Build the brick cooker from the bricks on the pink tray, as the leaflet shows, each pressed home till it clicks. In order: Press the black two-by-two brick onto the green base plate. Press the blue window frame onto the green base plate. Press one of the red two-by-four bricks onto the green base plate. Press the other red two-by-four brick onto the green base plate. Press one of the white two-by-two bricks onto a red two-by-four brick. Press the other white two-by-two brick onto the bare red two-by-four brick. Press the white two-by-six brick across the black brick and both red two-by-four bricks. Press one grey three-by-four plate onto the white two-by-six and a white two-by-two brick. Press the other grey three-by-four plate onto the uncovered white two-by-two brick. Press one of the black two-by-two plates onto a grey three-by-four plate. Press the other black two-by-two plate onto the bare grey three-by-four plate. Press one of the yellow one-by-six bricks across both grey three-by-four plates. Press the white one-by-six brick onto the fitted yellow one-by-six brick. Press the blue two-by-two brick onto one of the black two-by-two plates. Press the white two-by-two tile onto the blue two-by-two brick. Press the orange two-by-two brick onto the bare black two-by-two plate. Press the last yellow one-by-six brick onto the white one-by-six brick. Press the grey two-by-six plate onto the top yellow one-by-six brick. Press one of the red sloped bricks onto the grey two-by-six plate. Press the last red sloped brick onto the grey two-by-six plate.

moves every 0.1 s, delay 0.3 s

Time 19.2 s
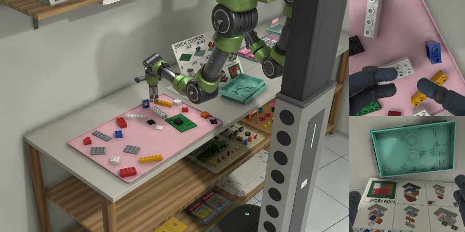C532 R582763823500600500439500420126t500425646i512574647m488574647e612743742 L470799762501600500479501598024t500521629i512480630m488480631e525736676

hold
hold
hold
L500499499500500500500
hold
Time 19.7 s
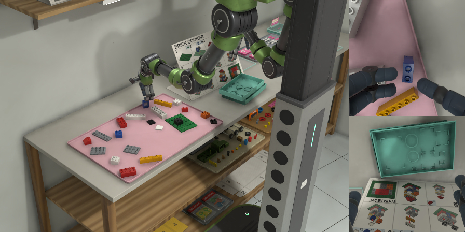C532 R582763823500600500439500420126t500425646i512574647m488574647e612743742 L463803770500600500458500591024t500521629i512480630m488480631e520731684

L501500499
L500505499500499500500
L500510500500498500500
L500513500
L500514500
L500511500
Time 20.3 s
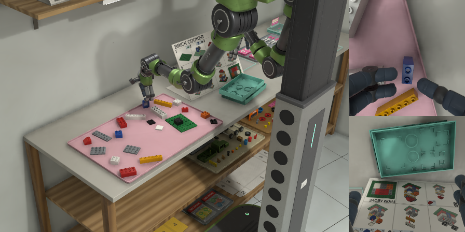C532 R582763823500600500439500420126t500425646i512574647m488574647e612743742 L463804770500600500457500590024t500521629i512480630m488480631e520731684

L500509499
hold
hold
hold
hold
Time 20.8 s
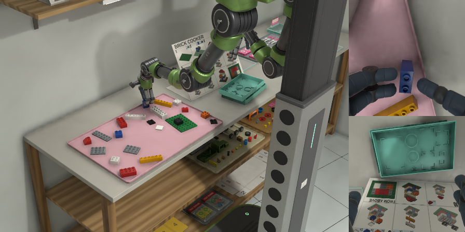C532 R582763823500600500439500420126t500425646i512574647m488574647e612743742 L463808770500600500456500590024t500521629i512480630m488480631e519730686

Lt500495500i500505500m500505500
hold
Lt500495500m500505500
Lt500495500i500505500m500505500
Lt500495500i500505500m500505500
Lt500499500i500500501m500501500
Lt500495497i500503498m500504498
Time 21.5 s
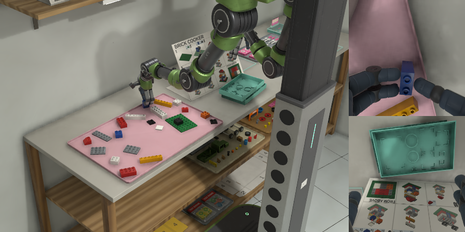C532 R582763823500600500439500420126t500425646i512574647m488574647e612743742 L463809770500600500456500590015t500517629i512484630m488484631e519730686

Lt500490492i500507495m500507495
Lt500486490i500511494m500511494
hold
Lt500488493
hold
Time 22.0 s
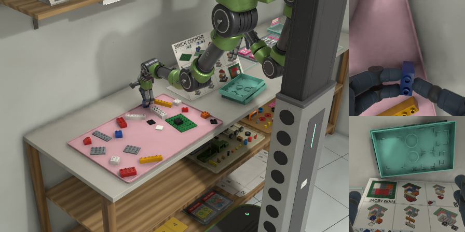C532 R582763823500600500439500420126t500425646i512574647m488574647e612743742 L463809770500600500456500590011t500514628i512486630m488486630e519730686

Lt500489494m500511494
Li500511494
hold
hold
L501491499
L504482497500502500500
